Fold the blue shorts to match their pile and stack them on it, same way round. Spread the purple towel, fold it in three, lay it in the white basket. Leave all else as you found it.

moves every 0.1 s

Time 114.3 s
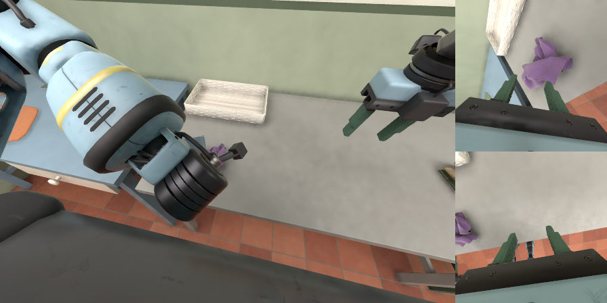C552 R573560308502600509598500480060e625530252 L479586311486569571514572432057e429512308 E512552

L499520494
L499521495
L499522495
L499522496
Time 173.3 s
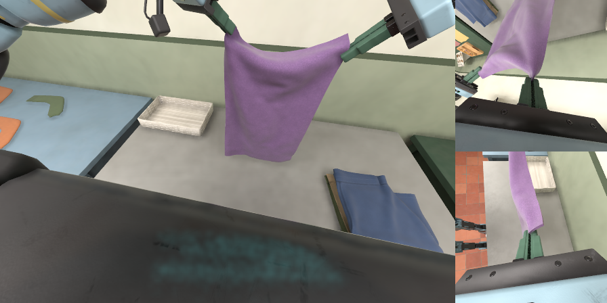C552 R563534344448579532520474595002e618542275 L501527357564564542441507580003e398520310 E512552

Le496477488
Le497479489
L500500500e497479488
Le499480489
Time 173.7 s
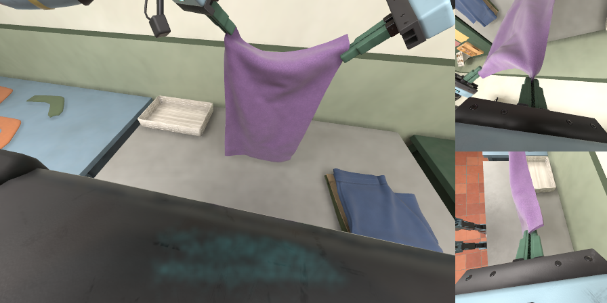C552 R563535344448579532520475595002e618542275 L501528357564564542441507580003e396511305 E512552

L501498499e500479488
Le501478487
Le501478486
R500499502503500500500 L499498502501500498500e500484489
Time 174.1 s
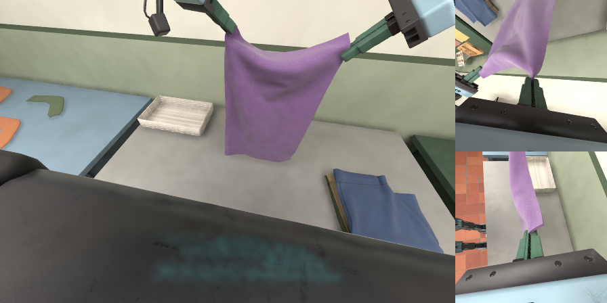C552 R563534344448579533520474594002e618542275 L501527357565564542441507580003e397501300 E512552

R500499508509499500500 L499499508504499495500e496495494
R501499513514498500500 L498499514506499492500e492505499
R501499515516498500500 L498498517507498490500
R501498516517498500500 L498497517508498490500
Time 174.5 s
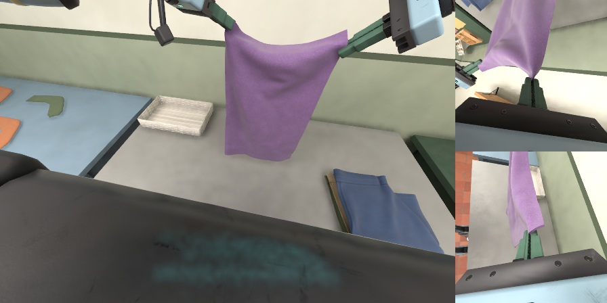C552 R564534349447571546517455588002e620545273 L500526363571551549440507579003e394502298 E512552

R501498517517498500500 L499497518508498489500
R502498519517498500500 L499498520508498489500
R502499520516498500500 L499499522508498490500
R502499521516498500500 L499498523508498490500
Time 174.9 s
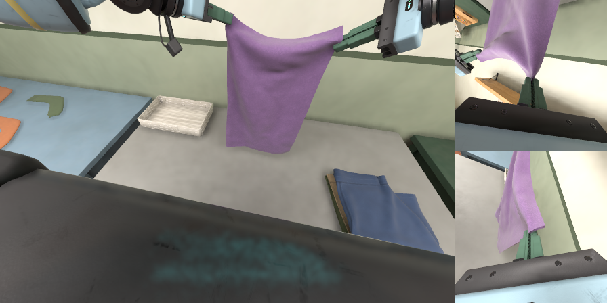C552 R564533358445558560514435575002e621551272 L500525372576533556439508579003e392506300 E512552

R503499522516499500500 L499498523507498490500
R503500523514499500500 L500499524506498491500
R503500525512498500500 L501500526506498492500
R503500526510499500500 L501501527505499494500
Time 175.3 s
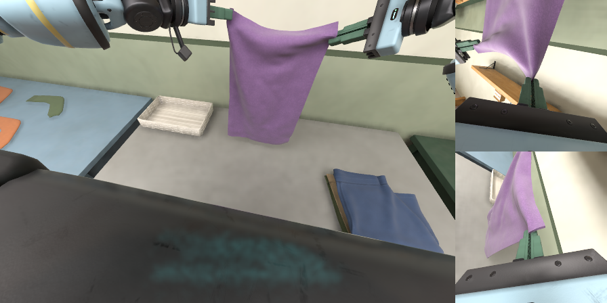C552 R565533367444546568512423562002e619555273 L500525381578520559438508578003e393513305 E512552

R505502527508500500500 L502501528504499496500
R506502528505500500500 L505501529503499497500
R507502531503500500500 L507503532
R507502536 L508504538
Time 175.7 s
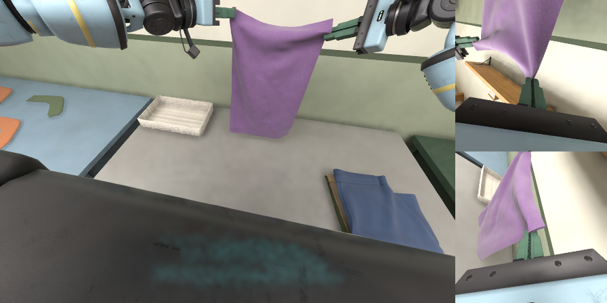C552 R568533379443541571512418556002e613555278 L502527394578514560438509578003e401513309 E512552

R509504541 L508502543e553470506
R510505541 L508501542e548491511
R508505535 L506504536e537506513
R506506530 L504508531e530514514
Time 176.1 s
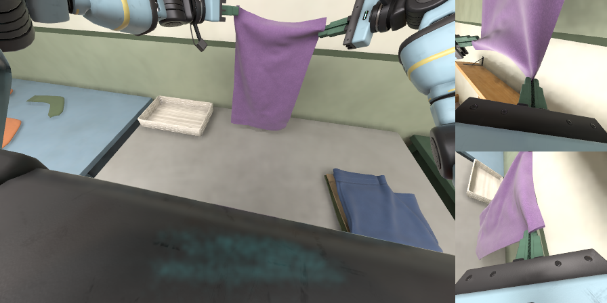C552 R572537398443541571512418556002e600548288 L506529413578515560438508578003e422506313 E512552

R505505525 L504505525e523516512
R504508517 L504509517e515517510
R502517509 L502518508501500501500e502519508
R500524499500500500500 L499526498503500504500e485520506
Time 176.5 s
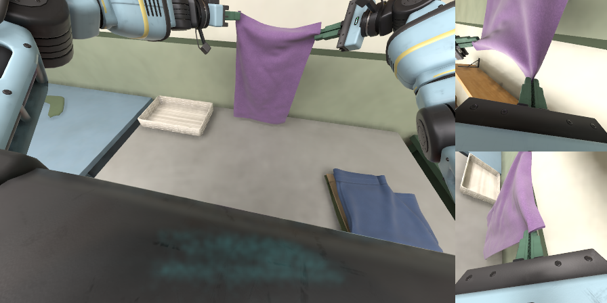C552 R573542404443540572512418556002e591541292 L507535419578515560438507578003e428513318 E512552

R499534491499500501500 L497534490504500506500e475522505
R498536486499500501500 L496536484504500507500
R496531481 L496531480505501507500
R495530477499500500500 L495531476505502508500
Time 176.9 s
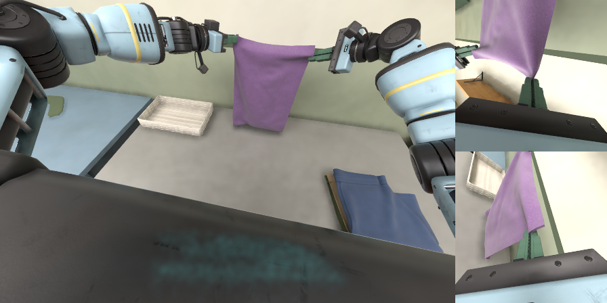C552 R572555399443541572513419557002e600558286 L506548412577518561438497579003e417522318 E512552

R494531475e522530478 L494533474505502508500
R494529473499499501500e522526476 L493530472505501508500
R494529471499499501500 L493529470505501508500
R494530469 L493530468505502508500
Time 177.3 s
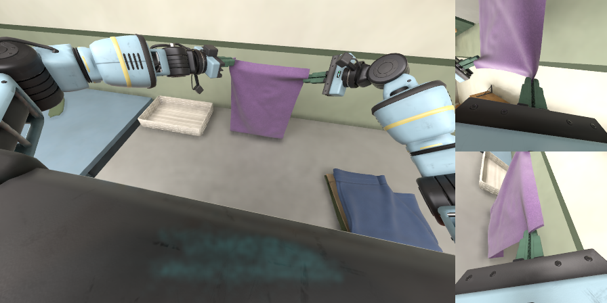C552 R569570386443542571513420558002e610571276 L503563398576524561442482579003e404534317 E512552

R494527469499500500500 L493529467505502508500
R494527469498500501500 L492529467505502509500
R494527470 L492529468504502509500
R494528471499499500500 L493530470504502508500
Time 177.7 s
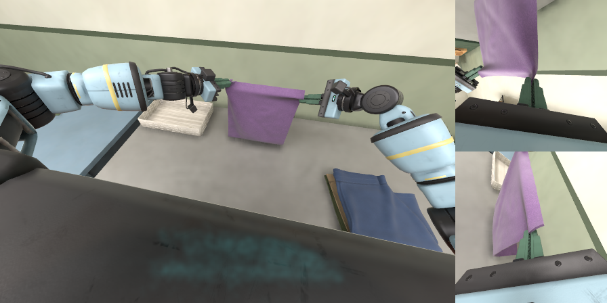C552 R567580374443543570514421560002e617580264 L500574386574528561446471579003e395543313 E512552

R495528472499499500500 L494530471505502508500
R495528473499500500500 L493530472505502508500
R496527474499500500500 L493529472505502508500e488517491
R496527474498500501500 L493529472504502509500e489516491
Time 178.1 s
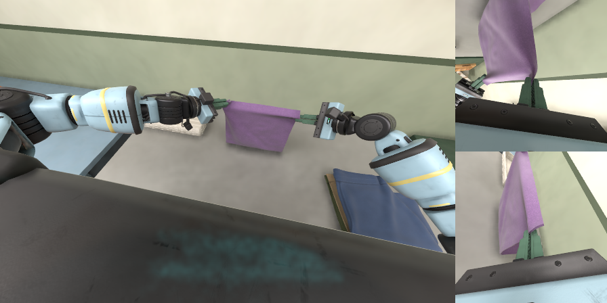C552 R563594361442544569513422562002e621587253 L497589371573533560454458578003e389551309 E512552

R496527474 L493529472504502509500e490514492
R496526474499500500500 L494529472504502509500
R496526473 L493530472504502509500
R496524474499500500500 L493527473505503508500
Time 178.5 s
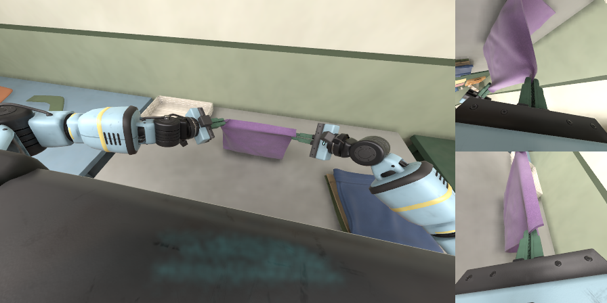C552 R561605348442545568514423563002e624591243 L494600358570538560463448577003e385556305 E512552

R496525475 L493528473504503508500
R496525475499500500500 L493528474504503509500
R496524475499501500500 L493528474504503509500
R497523476499501500500 L493527474504503508500
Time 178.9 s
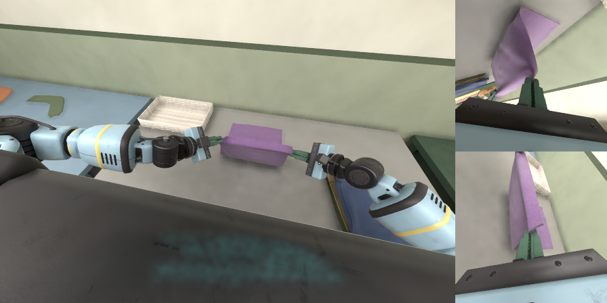C552 R558615339442546567514424564002e625593233 L492611348569542559472441575003e383561302 E512552

R497523476498500500500 L493527475504503508500
R497523476 L493527476504502508500
R497523477499500500500 L494525476503502508500
R497522478 L494525476503503509500
